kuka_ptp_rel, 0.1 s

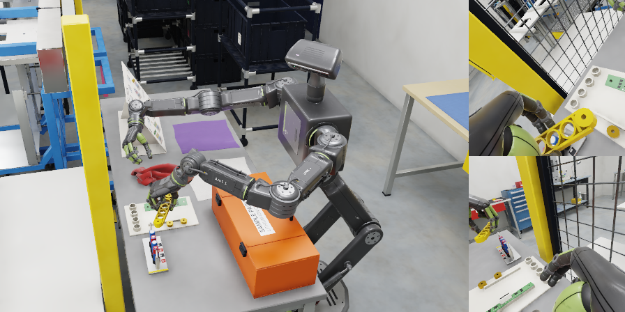R joints 76 16 -42 18 107 -84 -31, 637 -136 142, -39 64 -66, 79 60 12, 40, tips 15 19 125, 24 74 125, 7 74 125, -10 40 66, -22 39 59. L joints 87 44 -79 86 74 -63 21, 608 194 161, 0 0 -100, -92 38 0, 28, tips 15 -24 124, 24 -66 125, 6 -67 125, -10 -43 56, -22 -42 51. Torso joints 419. Base. Camera 758 1541 1257, -23 -80 -55, -97 25 3

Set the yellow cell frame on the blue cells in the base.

R: PTP_REL {A1 -0.03, A2 0.03, A3 0.00, A4 0.10, A5 0.00, A6 0.01, A7 0.05}
R: GRIP(40.3)
L: PTP_REL {A1 0.30, A2 -0.10, A3 -0.18, A4 -0.52, A5 -1.56, A6 -0.70, A7 2.63}
L: GRIP(13.1)
